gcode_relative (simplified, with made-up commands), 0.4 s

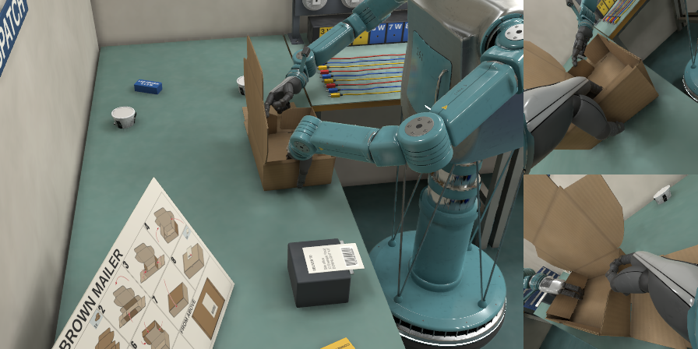R 441 -198 836, 1 98 -17, 97 -5 -22, 0, tips 33 78 94, 29 111 121, 6 40 64. L 490 37 781, 6 0 -100, 7 100 0, 32, tips 15 -24 124, 21 -72 124, 4 -70 124. Base. Camera 914 1273 1753, -21 -78 -59, -96 27 -1

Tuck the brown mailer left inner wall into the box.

T1 M100 (index) -0.9 -0.3 -0.7
T2 G91 G1 X0.0 Y0.7 Z-2.7 A7.2 B-0.5 C0.0 S15.6
